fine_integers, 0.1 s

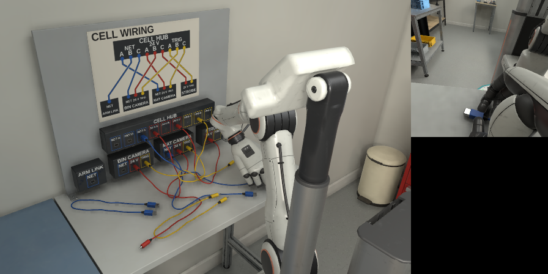R 399 -294 -3, -12 -41 -91, -96 28 0, 0, tips 25 50 153, 26 82 156, 9 62 101, -14 57 90, -30 56 81. Base. Camera -317 573 772, 69 -55 -47, -62 -79 1
39908,-29427,-316,16600,-22125,3666,19,2507,5013,15322,2581,8160,15555,902,6164,10075,-1379,5728,8994,-3005,5636,8066,0,0,0

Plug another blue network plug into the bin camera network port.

39849,-29394,-84,16607,-22105,3631,0,2505,5769,15031,2675,7469,15257,897,6167,9746,-1383,5733,8683,-2910,5721,7763,4,-5,-2
